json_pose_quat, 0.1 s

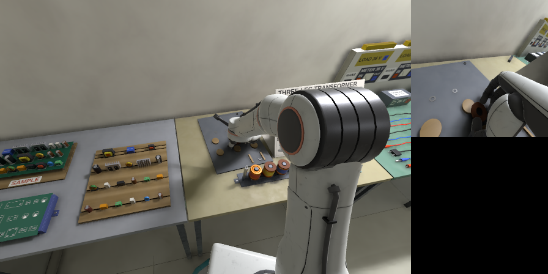R 667 159 10, 14 20 -97, 86 -51 2, 21, tips 24 37 154, 24 97 156, 9 62 99, -14 57 89, -30 56 80. Base. Camera 20 175 711, 67 15 -73, 22 -98 0
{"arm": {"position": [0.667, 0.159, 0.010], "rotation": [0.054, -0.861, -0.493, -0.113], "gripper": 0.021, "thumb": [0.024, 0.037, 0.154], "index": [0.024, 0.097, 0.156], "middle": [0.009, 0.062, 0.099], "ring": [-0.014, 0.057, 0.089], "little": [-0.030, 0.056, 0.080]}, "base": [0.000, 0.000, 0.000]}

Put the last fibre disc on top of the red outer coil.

{"arm": {"gripper": 0.006, "thumb": [0.024, 0.040, 0.153], "index": [0.024, 0.094, 0.155], "middle": [0.009, 0.062, 0.095], "ring": [-0.014, 0.058, 0.085], "little": [-0.030, 0.057, 0.077]}}
